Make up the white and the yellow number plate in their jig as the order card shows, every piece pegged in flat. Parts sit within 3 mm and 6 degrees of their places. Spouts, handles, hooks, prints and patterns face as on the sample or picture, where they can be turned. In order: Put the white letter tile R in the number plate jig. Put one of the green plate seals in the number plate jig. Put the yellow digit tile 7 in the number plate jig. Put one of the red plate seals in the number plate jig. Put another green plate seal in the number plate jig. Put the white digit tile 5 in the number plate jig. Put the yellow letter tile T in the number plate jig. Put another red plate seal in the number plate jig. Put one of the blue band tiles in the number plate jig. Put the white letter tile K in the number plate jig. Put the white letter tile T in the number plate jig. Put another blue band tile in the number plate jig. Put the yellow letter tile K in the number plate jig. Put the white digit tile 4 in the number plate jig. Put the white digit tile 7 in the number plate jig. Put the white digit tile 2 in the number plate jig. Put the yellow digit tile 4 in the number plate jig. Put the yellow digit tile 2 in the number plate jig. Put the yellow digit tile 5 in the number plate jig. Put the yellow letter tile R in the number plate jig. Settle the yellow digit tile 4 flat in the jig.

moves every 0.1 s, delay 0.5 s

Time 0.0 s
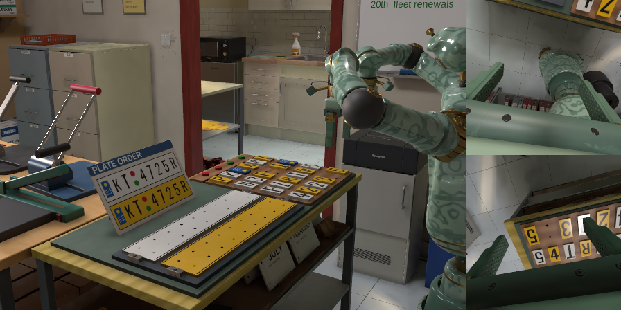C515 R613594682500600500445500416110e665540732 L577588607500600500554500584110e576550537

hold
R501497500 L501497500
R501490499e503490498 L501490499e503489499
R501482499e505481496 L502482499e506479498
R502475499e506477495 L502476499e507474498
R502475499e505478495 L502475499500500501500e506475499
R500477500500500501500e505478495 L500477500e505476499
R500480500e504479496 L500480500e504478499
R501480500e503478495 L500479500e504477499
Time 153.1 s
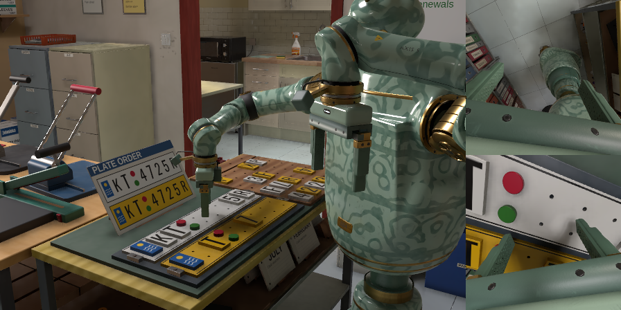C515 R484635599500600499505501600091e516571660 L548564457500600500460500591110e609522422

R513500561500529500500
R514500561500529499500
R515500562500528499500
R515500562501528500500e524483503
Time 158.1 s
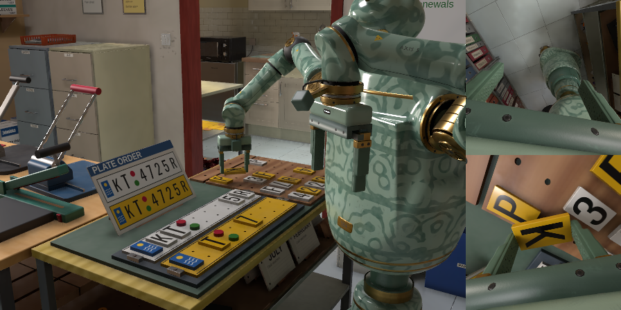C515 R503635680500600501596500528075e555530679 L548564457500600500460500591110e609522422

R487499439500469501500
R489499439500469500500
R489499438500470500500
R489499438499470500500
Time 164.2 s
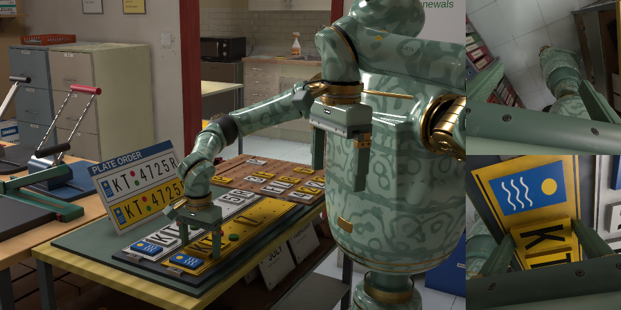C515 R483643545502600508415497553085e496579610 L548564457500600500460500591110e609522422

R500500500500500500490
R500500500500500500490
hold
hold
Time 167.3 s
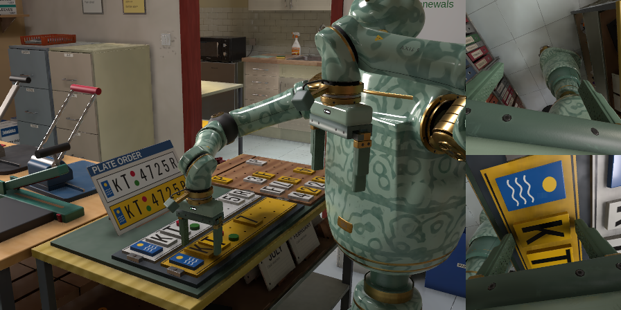C515 R483640545501600502415500553088e496579614 L548564457500600500460500591110e609522422

R501500500500500500467
hold
R500500500
R500501500
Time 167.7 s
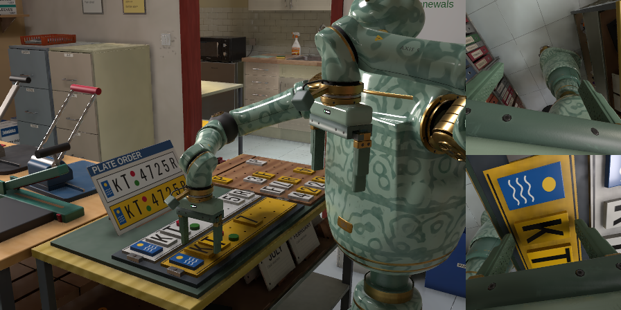C515 R483639544500600501416500554088e496579615 L548564457500600500460500591110e609522422

R500503500
R500504500
R501503500
R501503501
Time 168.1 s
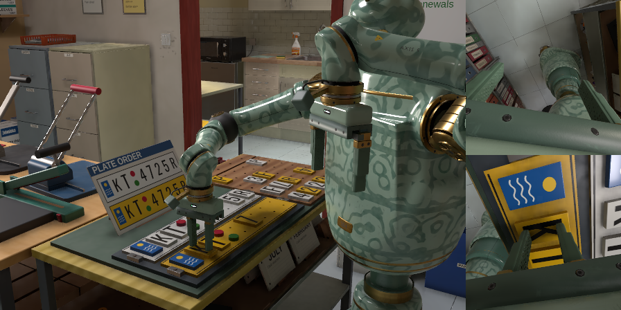C515 R483639544500600500416500554038e496579615 L548564457500600500460500591110e609522422

hold
hold
hold
R501503500
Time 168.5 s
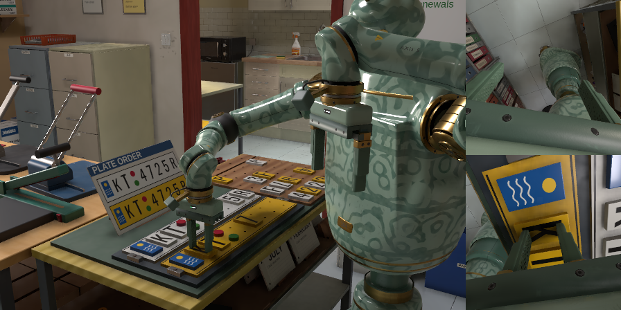C515 R483640544500600500416500554038e496579615 L548564457500600500460500591110e609522422

R500506500
R500509500
R501510501
R501512501
R501514501
R501515501
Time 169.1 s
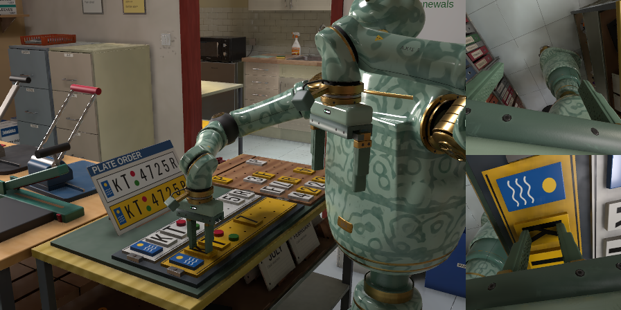C515 R483641544500600500416500554038e496580615 L548564457500600500460500591110e609522422

hold
R501516501
hold
hold
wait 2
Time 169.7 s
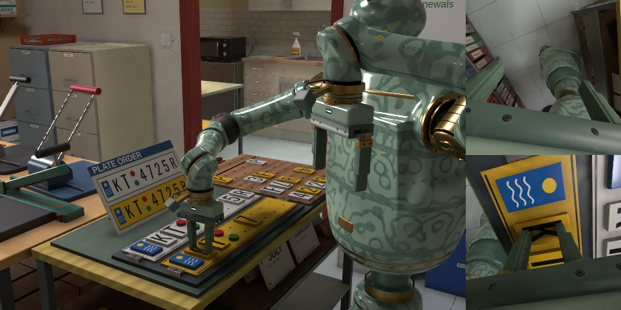C515 R483641544499600500416499554038e496580615 L548564457500600500460500591110e609522422

hold
R500500500
R500499501
R500497500
R502494501
R502490500499500500500
R500488500
R499488500
R500488501
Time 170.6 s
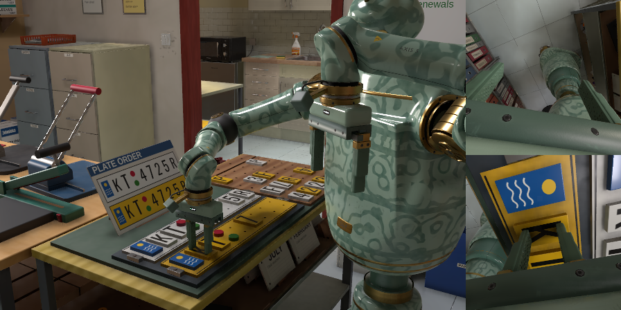C515 R483641544500600500415500553038e496580615 L547564457500600500460500591110e609522422

R501490501
R501493500
hold
R500499500
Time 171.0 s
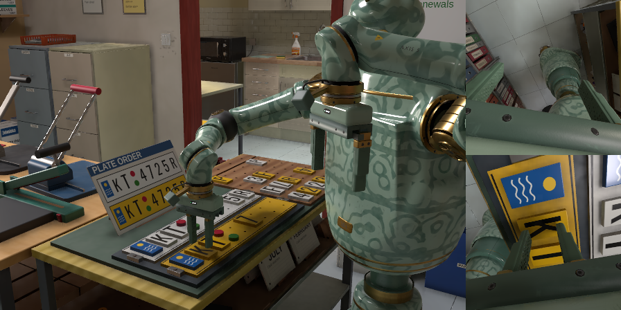C515 R483637544500600499416500553038e496578615 L548564457500600500460500591110e609522422

hold
hold
hold
B499502500
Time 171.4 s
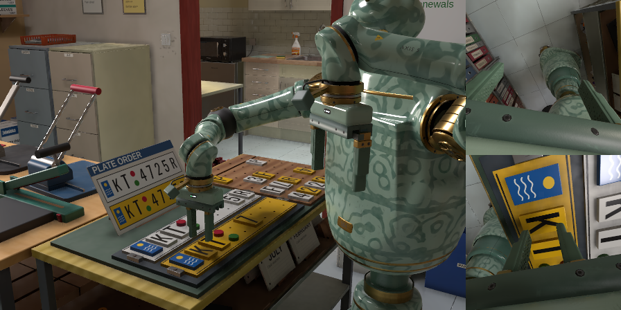C515 R483633544500600499416500554038e495576616 L548564457500600500460500591110e609522422

B495507500
B490514500
B485521500
B481527500
B478532499
B476535499
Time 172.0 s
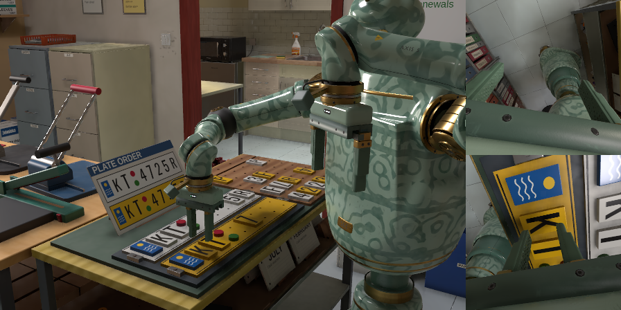C515 R483633544500600499416501554038e495575615 L548564457500600500460500591110e610522422

B475536499
B475535500
B476533500
B479529500
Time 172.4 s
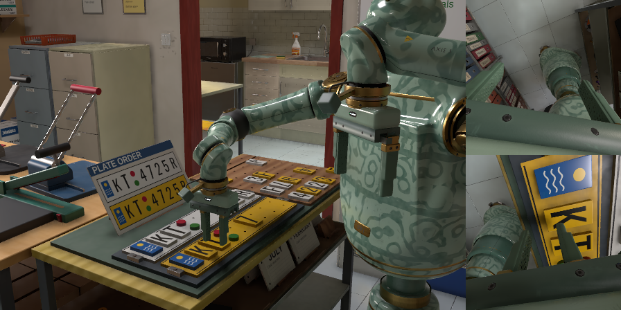C515 R494633538500600499416501554038e504575610 L559564451500600500460500591110e619522417

B483525499
B487519500
B492511500
hold
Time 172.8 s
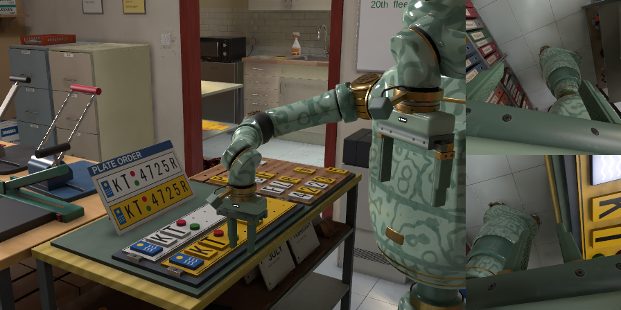C515 R508633529500600500416500554038e520575600 L573564442500600500460500592110e634522407

hold
hold
hold
hold
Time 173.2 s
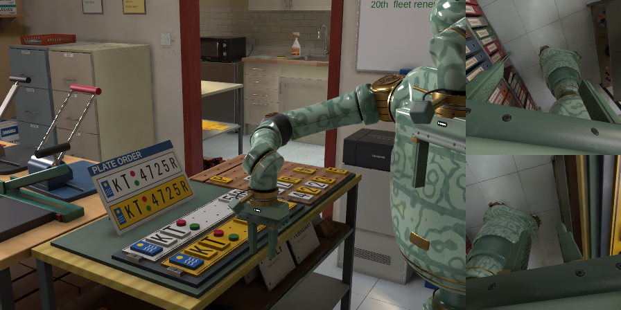C515 R521633521500600500416500554038e532575593 L585564434500600500460499592110e646522399

hold
hold
hold
hold
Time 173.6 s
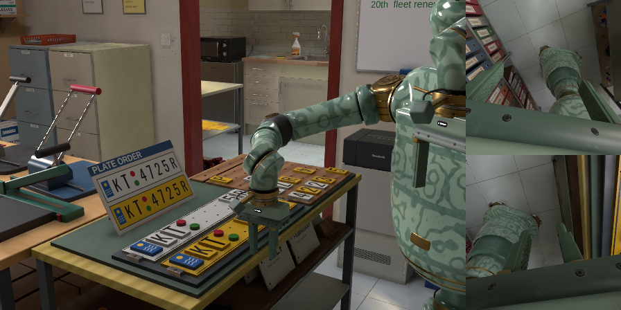C515 R520633522500600499416501554038e533575593 L585564434500600500460500592110e647522399

R501499501500500500540
R500500504500500500540
R499500509501500500540
R498500521501500500517
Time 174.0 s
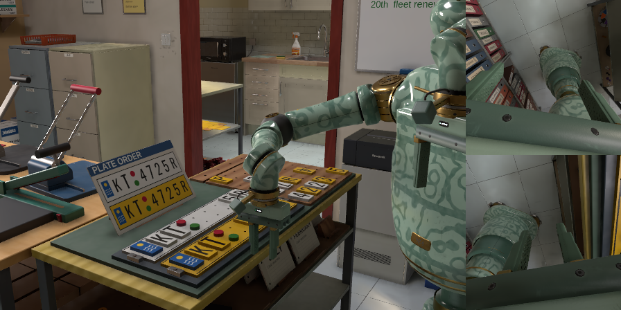C515 R521633521500600499416501554038e533575593 L585564434500600500460500592110e647522399

R496500535
R496500548
R497501557
R499501561
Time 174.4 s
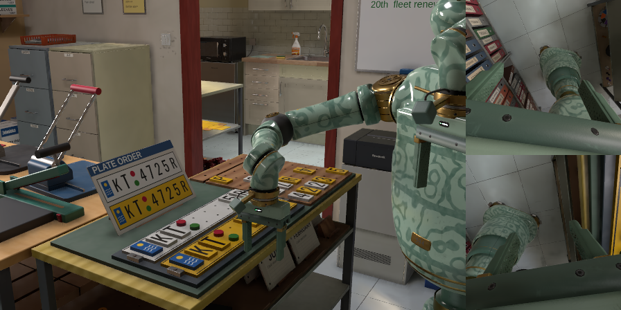C515 R521633522500600500416500554073e533575593 L585564434500600500460500592110e647522399

R502501562500500500500
R505500562
R507501562500500500500
R510501561
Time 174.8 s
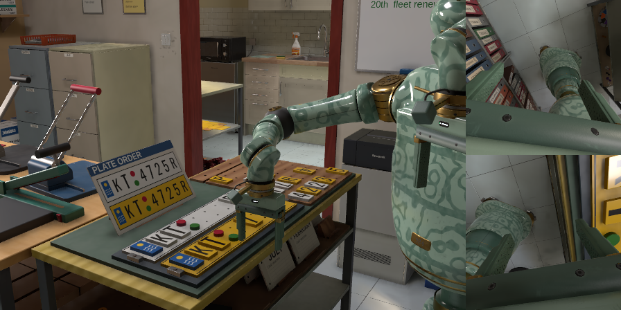C515 R519633540500600500416500554090e536574606 L585564434500600500460500592110e647522399

R514501560
R517501559
R519501558500501500500
R522501557
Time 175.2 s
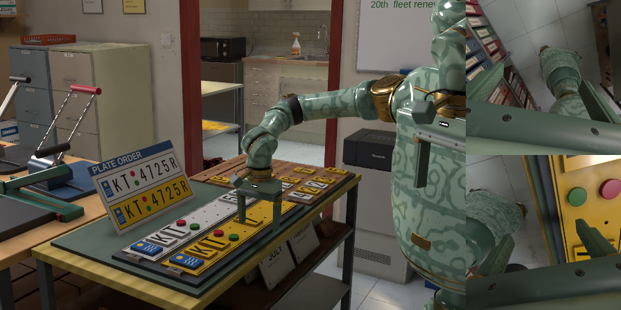C515 R520633567500600500416500554090e547569630 L585564434500600500460500592110e647522399

R525501557
R528501556
R530501554e544471510
R532502552
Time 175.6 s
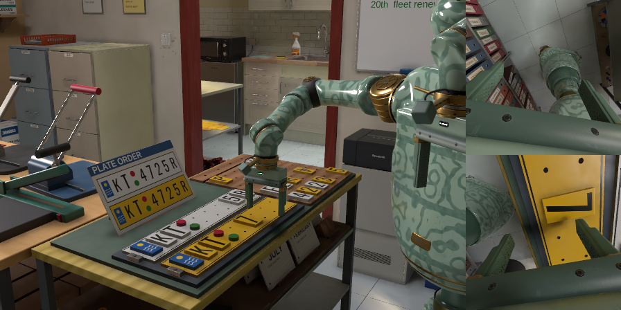C515 R526634593500600500416500554090e565559648 L585564434500600500460500592110e647522399

R534503550
R534505546
R532508541
R524510530e519494499
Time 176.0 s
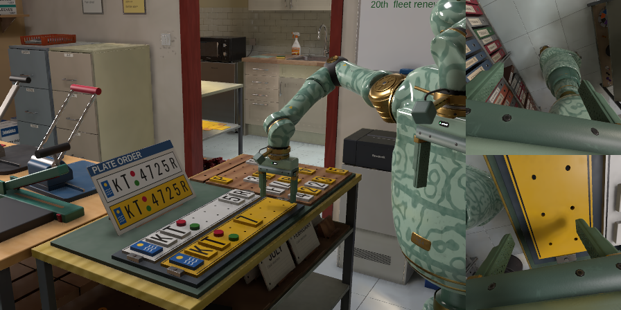C515 R538634618500600500416500554090e584544657 L585564434500600500460500592110e647522399

R516510518
R508507508
R502505502
R500503500
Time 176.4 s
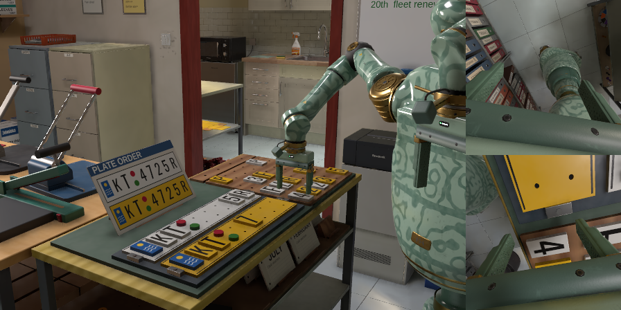C515 R553636640500600500416500554090e601533658 L585564434500600500460500592110e647522399

hold
hold
R500502502500500501500
R499506503
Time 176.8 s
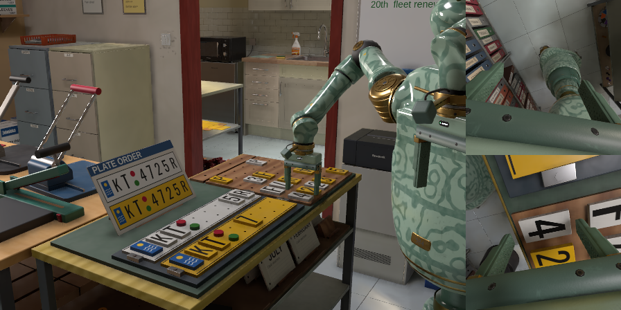C515 R559640647500600500416500554090e606532658 L585564434500600500460500592110e647522399

R499508502
R500508501
R500506500
R500504499500500500460
R500502500500500500460
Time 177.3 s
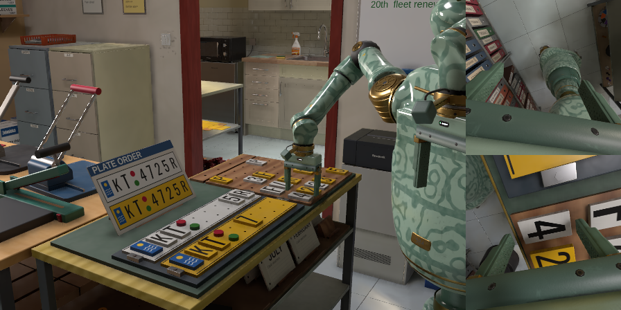C515 R559641647500600500416500554090e606532658 L585564434500600500460500592110e647522399

R500500500500500500460
R500500500500500500490
R500499500500500500490
R500497500500500500490
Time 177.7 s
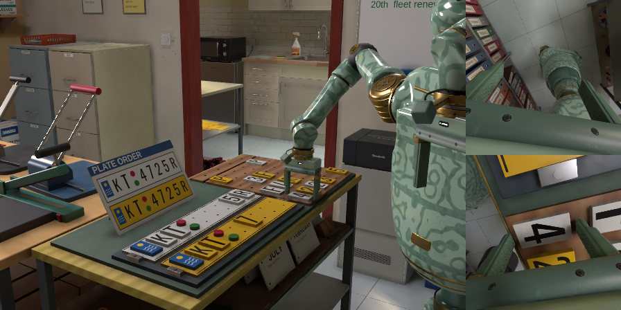C515 R558644647500600500415500553090e604534658 L585564434500600500460500592110e647522399

R500493500
R500489500
R499486499
R493484496
R484485492
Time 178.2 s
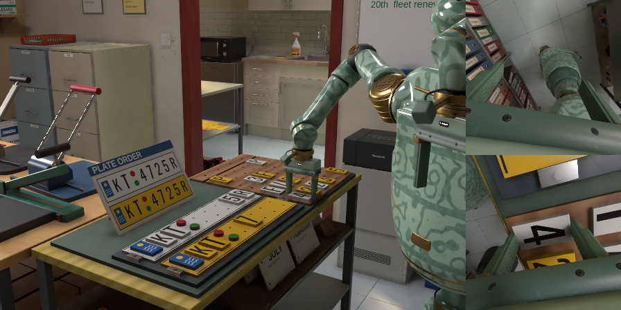C515 R558645647500600500415500553075e603534658 L585564434500600500460500592110e647522399

R471488485
R460492479e474516502
R453496475e465523501
R450498473e462525499
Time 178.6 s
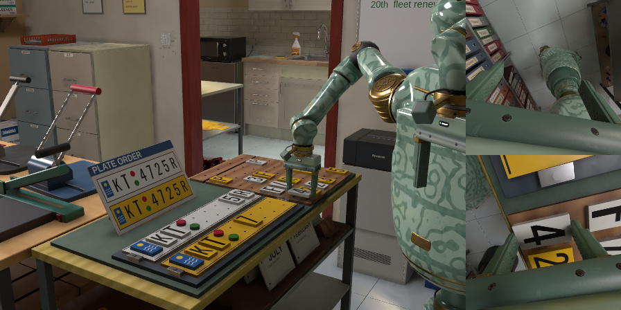C515 R558640647500600500415500553075e605532658 L585564434500600500460500592110e647522399

R450499472
R451499471
R451499470
R451499469
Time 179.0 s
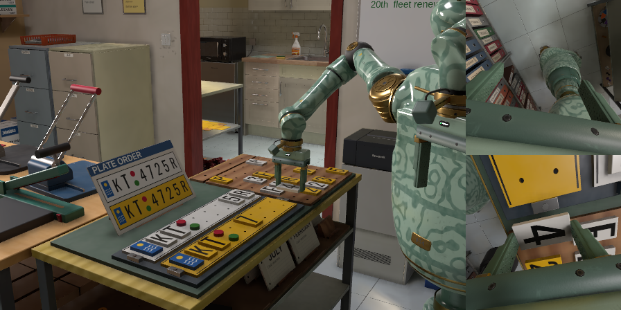C515 R546635641500600500416500554075e599534658 L585564434500600500460500592110e647522399

R452499469
R453499468
R454499467
R454500467
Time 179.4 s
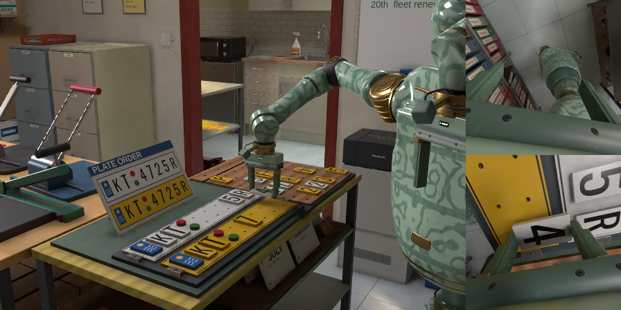C515 R524635629500600500416500554075e582546656 L585564434500600500460500592110e647522399

R457503468
R462505471
R472507479
R482508487
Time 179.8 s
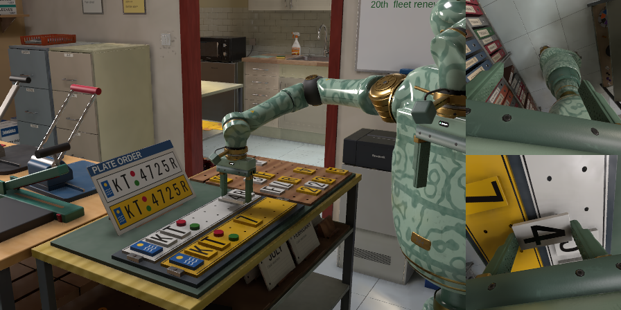C515 R503635615500600500416500554075e564559647 L585564434500600500460500592110e647522399

R492506495
R498504500
R500502501
hold
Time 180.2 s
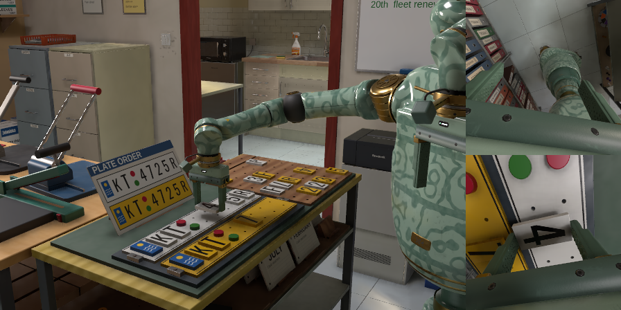C515 R484637601501600500416501554075e548568631 L585564434500600500460500592110e647522399

hold
hold
hold
hold
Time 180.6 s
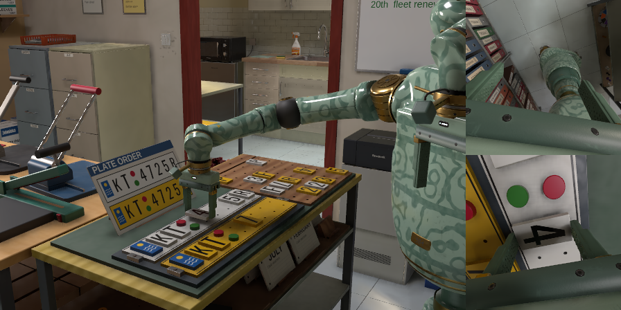C515 R479639597500600500416500554075e544570626 L585564434500600500460500592110e647522399

hold
R501499501
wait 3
R501500501
R501501502500499500500
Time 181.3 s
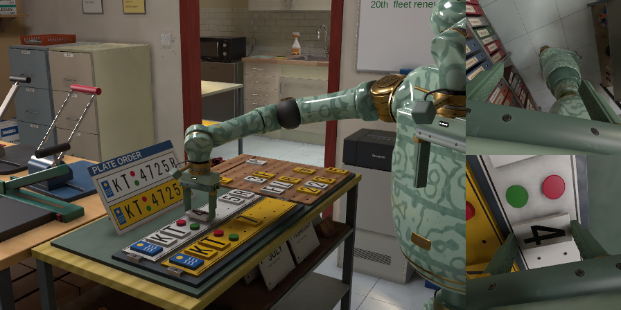C515 R479640597500600500416500554075e544570626 L585564434500600500460500592110e647522399

R501501503
R501501502
R500502501
R500502500
R501504499
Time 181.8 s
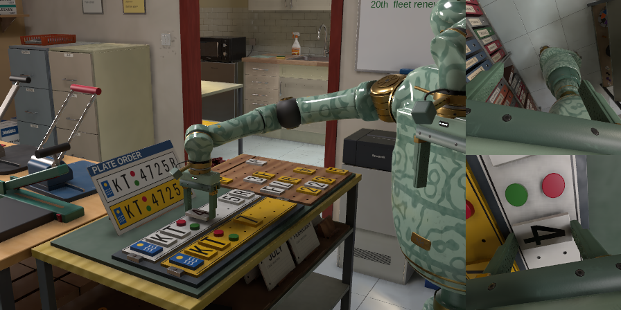C515 R480640598500600500416500554075e545570626 L585564434500600500460500592110e647522399

R501505500
R500505500
R501507500
R501508500
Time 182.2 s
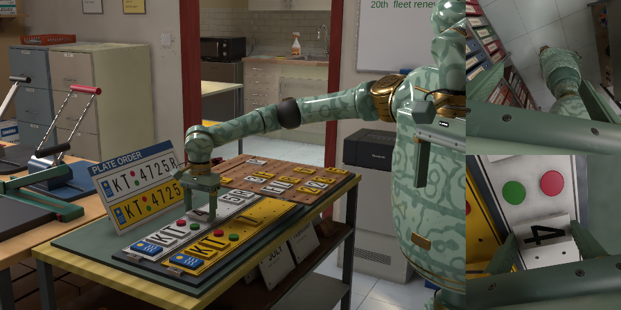C515 R480641598500600500415500553075e545571626 L585564434500600500460500592110e647522399

R501508500
hold
hold
hold
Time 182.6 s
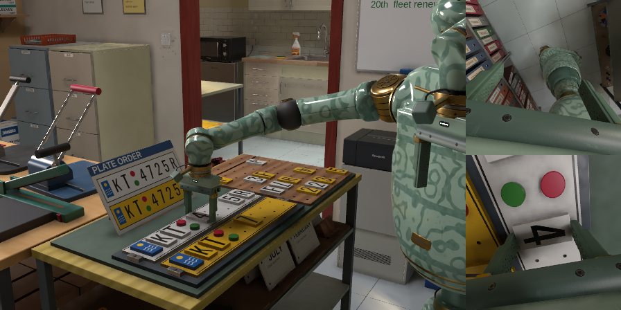C515 R480642598499600500415499553075e545571626 L585564434500600500460500592110e647522399

R501504501
R501500501500500499513
hold
hold
hold
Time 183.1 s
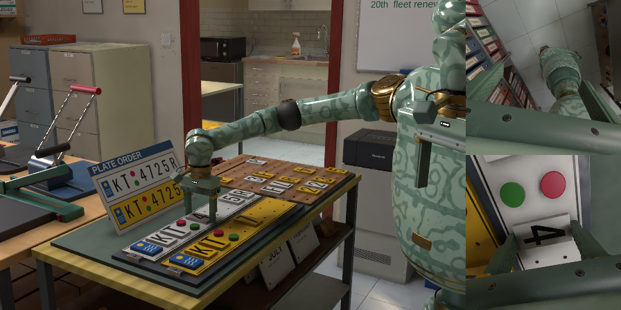C515 R480643598499600500415499553075e545572625 L586564434500600500460500592110e647522399

R500498500
R500496500
R500494500
R501491500
